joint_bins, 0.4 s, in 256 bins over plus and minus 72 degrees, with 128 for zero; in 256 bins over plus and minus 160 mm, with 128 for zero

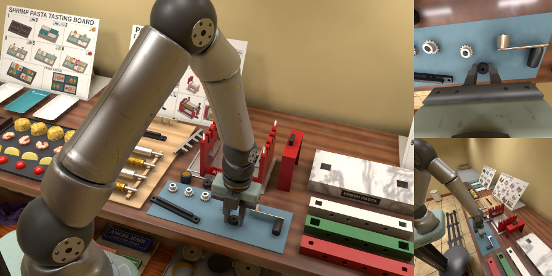R joints 34 36 5 124 -9 21 -22, 397 -201 19, -1 0 -100, 0 -100 0, 26. Torso joints 589. Base. Camera -286 -372 777, 76 28 -59, 35 -94 2

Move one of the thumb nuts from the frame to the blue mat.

128 128 128 128 128 128 128 89 128 128 128 128
